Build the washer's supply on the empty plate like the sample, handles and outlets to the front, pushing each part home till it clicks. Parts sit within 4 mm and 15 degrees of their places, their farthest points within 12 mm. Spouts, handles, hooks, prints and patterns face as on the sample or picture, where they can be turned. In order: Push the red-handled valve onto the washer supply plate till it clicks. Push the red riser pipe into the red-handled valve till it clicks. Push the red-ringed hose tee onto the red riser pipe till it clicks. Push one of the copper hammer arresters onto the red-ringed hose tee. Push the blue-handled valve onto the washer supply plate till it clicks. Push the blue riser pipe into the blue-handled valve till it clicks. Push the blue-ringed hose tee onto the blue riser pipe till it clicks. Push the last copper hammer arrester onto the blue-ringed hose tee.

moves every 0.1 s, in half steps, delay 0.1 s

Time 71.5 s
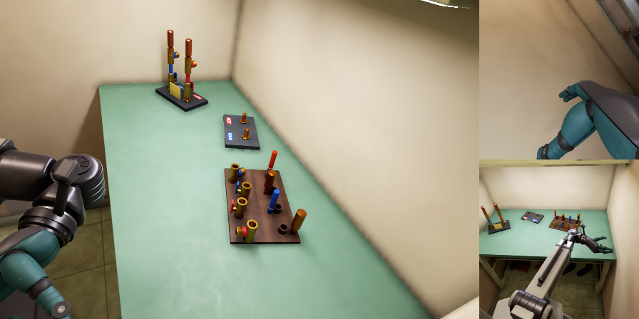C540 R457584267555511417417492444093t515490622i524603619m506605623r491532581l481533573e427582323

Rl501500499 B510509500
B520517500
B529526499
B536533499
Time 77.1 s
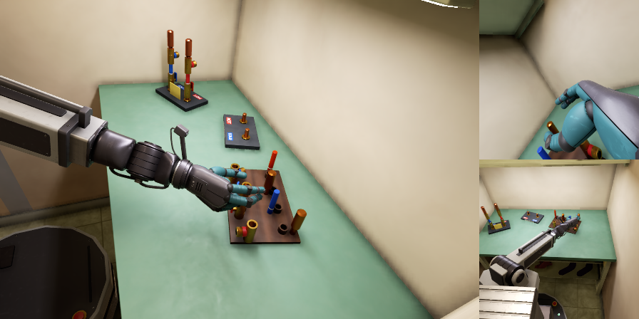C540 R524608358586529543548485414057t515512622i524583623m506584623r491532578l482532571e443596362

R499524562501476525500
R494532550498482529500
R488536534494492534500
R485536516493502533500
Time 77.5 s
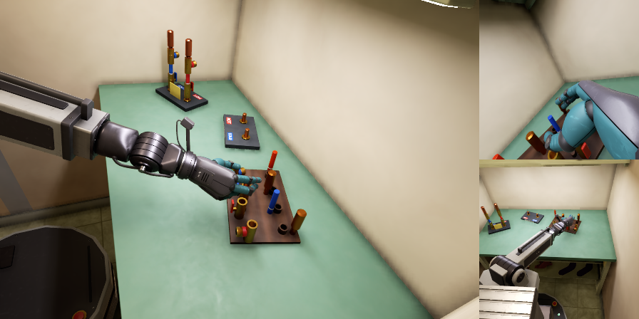C540 R523615370571544555563496422057t515512622i524583623m506584623r491532578l482532571e444593364

R486530498489508530500
R488522484487514523500
R488514476488518519500
R491508474490518514500
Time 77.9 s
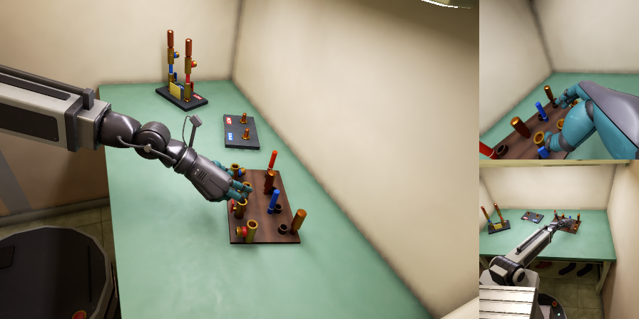C540 R519621369564562545557502418057t515512622i524583623m506584623r491532578l482532571e445589368

R493502479491514508500
R498500487493508504500
R502500494
R502500499
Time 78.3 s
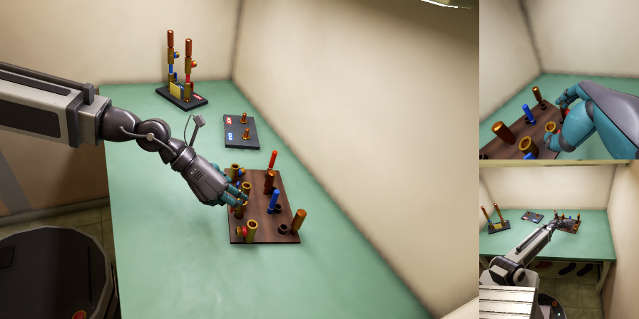C540 R517622364564568536549500413057t515512622i524583623m506584623r491532578l482532571e445587370

hold
hold
R507514504500502500500
R512528508t500503500i500497500m500496500
R512536508t500504500i500496500m500495500
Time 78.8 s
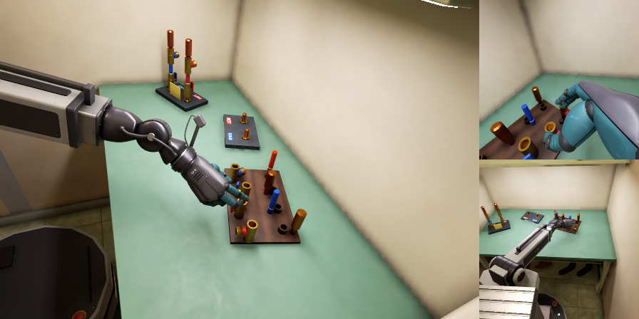C540 R518623364564568535548500412057t515512622i524583623m506584623r491532578l482532571e446588370

R510540507i500496500
R517536507t500503500i500497500
R523532509t500501500i500499500
R521534508t501511498i499494499m500494499r500499497l501500498
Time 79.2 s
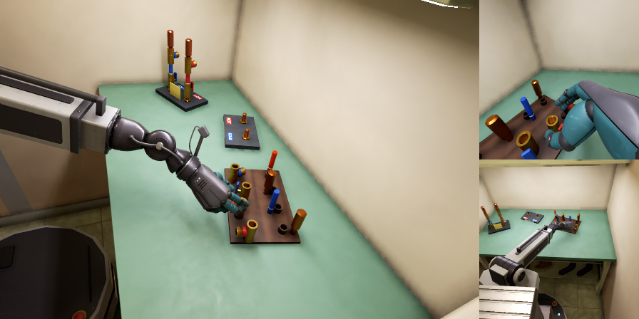C540 R521631366564568535548500412049t515515622i524579623m506579623r491532578l482532571e449595371

R515534504t499500500i500499500m500499500r500500499l501500500
R508530502t500503500i500497500m500498500
R504522501t499496501i501503500m500503501r500500501l500500501
R502512501i500502500
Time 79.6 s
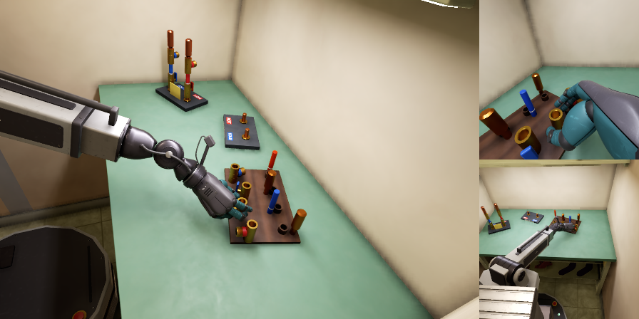C540 R524638367564568535548500412042t515519621i523576623m506576622r492531577l482532570e452601372

hold
hold
hold
Rt500504500i500496500m500496500
Rt500505500i500495500m500495500
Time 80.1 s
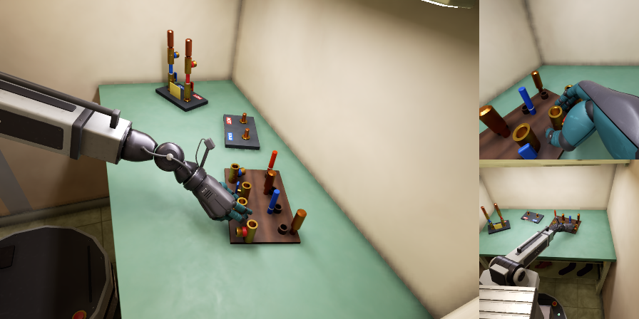C540 R524640367564568535548500412046t515518622i523578623m506578623r492531578l482532570e452602372

Rt500505500i500495500m500494500
Rt500504500i500495500m500494500
Rt500504500i500496500m500494500
Ri500495500m500494500
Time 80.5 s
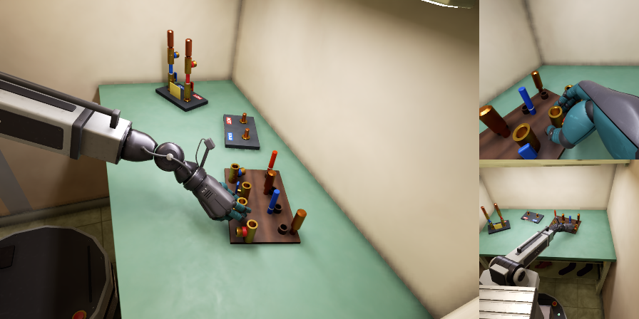C540 R524640367564568535548500412033t515523622i523572623m506571623r492531578l482532570e452602372

Rt500504500i500495500m500494500
Rt500504500i500495500m500494500
Rt500504500i500495500m500494500
Rt500499500i500495500m500500499
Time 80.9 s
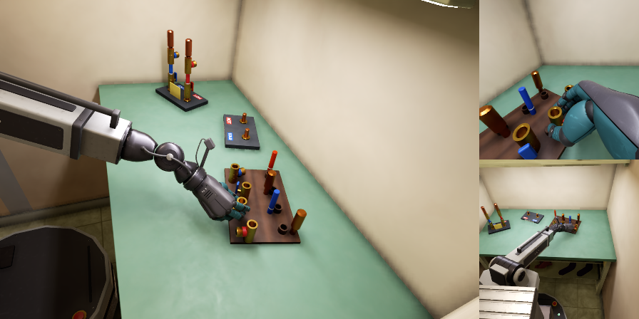C540 R524640367564568535548500412024t515526622i523566623m506565624r492531578l482532570e452602372

Ri500495499m500500499
Rt500502499i500499500m500498499
Rt501510498i500498500m500494499r500500499
Rt501517495i499496499m500491497r500499496l501499497
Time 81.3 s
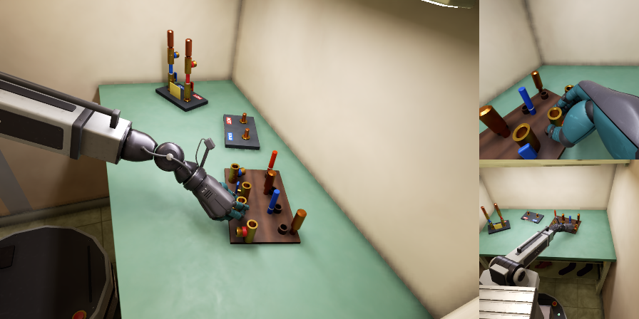C540 R524640367564568535548500412024t515525622i524562623m506564623r492531578l482532570e452602372

Rt502520494i499492498m500490496l502499496
Rt501518494m499490496r500499496
Rr500499496l502500496
Rm499490496r500499496l502500496
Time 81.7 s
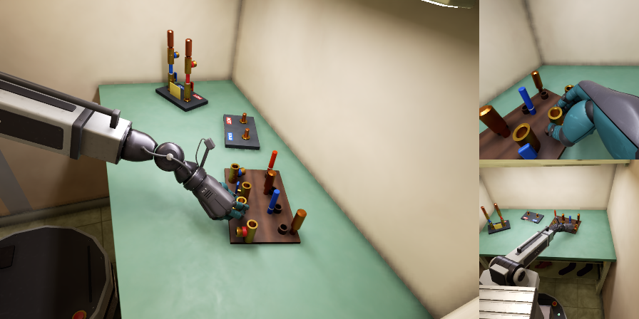C540 R524640367564568535548500412020t515527622i524561622m506563623r492530574l483531566e452602372

Rr500499496
Rr500499496l501499496
hold
R500488500r500499496l500500497
R502464501r500499496l500500498
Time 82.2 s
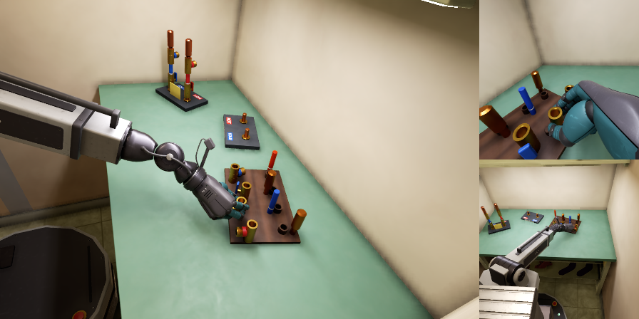C540 R524639367564568535548500412020t515527622i524561622m506563623r492529570l484530560e452602372

R504440509
R503420526r500500496l500501498
R505418549500502500500
R508426573
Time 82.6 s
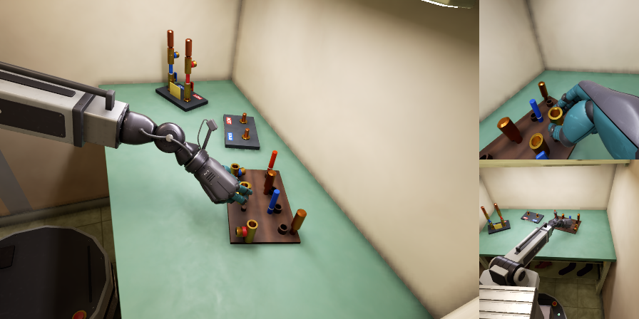C540 R524625371564568535548500412020t515527622i524561622m506563623r492528566l483531557e452592374

R509442590
R511456601500502500500m500489496r500501498
R512466603
R511474605
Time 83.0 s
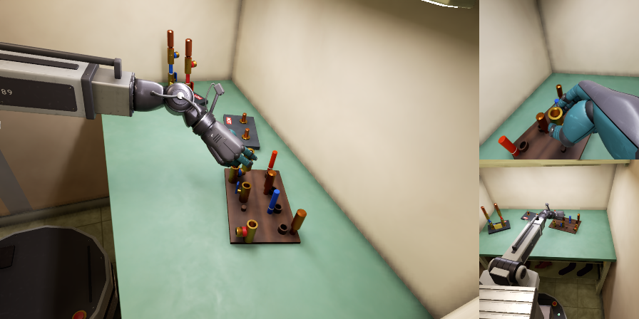C540 R526613391565568534546500411020t515527622i524561622m507563623r492529564l483531556e454581391

R511480607499500502500
R510486609
R510492609502500501500
R509496607502500501500
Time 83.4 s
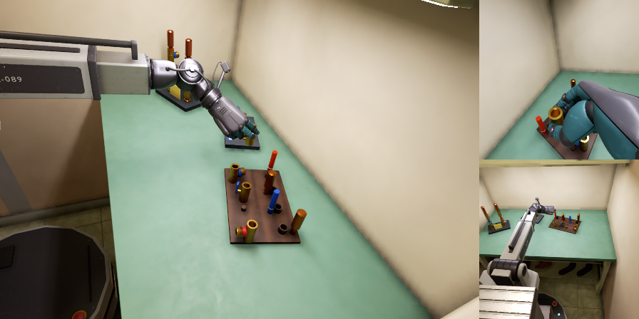C540 R528609416564569533545500411020t515527622i524561622m507563623r492529564l483531556e457577411

R509498607
R511500607500502500500
R511504607
R511508607501500502500t503518494
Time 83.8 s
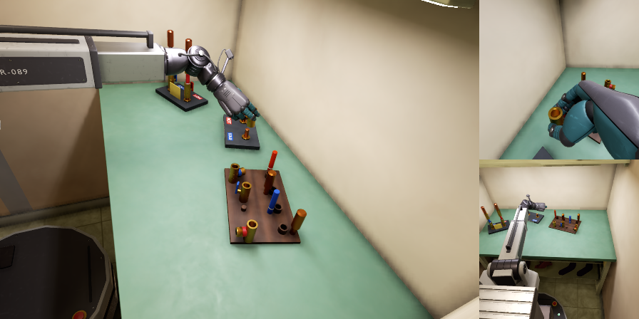C540 R530609440565569532544500410020t515527622i524561622m507563623r492529564l483531556e461576432

R511512605501500502500
R511516605
R509524600500500500500
R508530594499502502500
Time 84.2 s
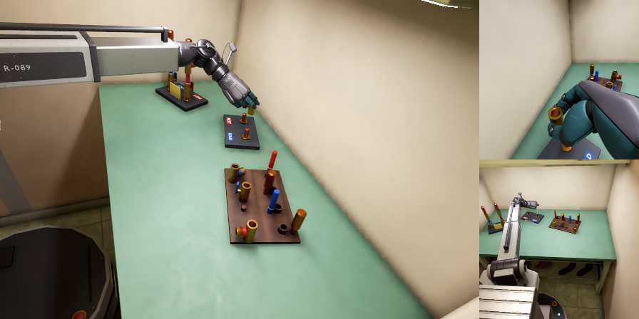C540 R532612464564570532544501410020t516527622i524561622m507563623r492529564l483531556e465579454

R507534577
R505536547
R502528523502500501500
R500512508
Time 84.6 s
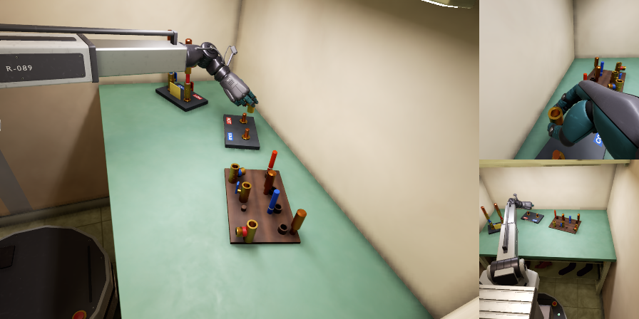C540 R533620478564570531542501409020t516527622i524561622m507563623r492529564l483531556e468585470

hold
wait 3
Rm499488495
R501498496
hold
